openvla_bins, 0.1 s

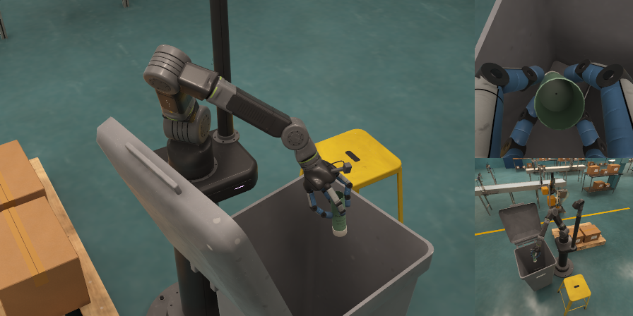R 276 136 1841, 51 80 32, -84 54 -1, 38, tips 0 -25 146, 26 0 146, 1 28 146, -26 1 145. Camera 2183, -4 -78 -62

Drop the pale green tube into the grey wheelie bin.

124 137 128 130 131 131 39 128 128 128 128 128 128 128 128 128 128 128 128
